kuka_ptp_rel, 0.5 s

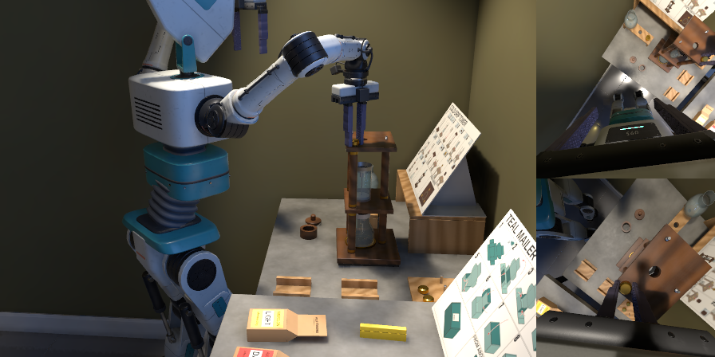R joints -13 128 19 106 126 -83 126, 389 -373 1108, 0 0 -100, 98 -20 0, 27. L joints 156 5 -104 66 -26 111 -115, 302 4 1350, 0 0 -100, 0 -100 0, 128. Torso joints 380. Base. Camera -721 -1444 1555, 56 75 -34, 79 -61 -3

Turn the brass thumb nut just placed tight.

R: PTP_REL {A1 1.72, A2 3.75, A3 -4.42, A4 -0.01, A5 3.37, A6 3.25, A7 24.15}
R: GRIP(39.2)
L: PTP_REL {A1 0.01, A2 0.05, A3 0.00, A4 0.06, A5 0.00, A6 -0.01, A7 0.01}
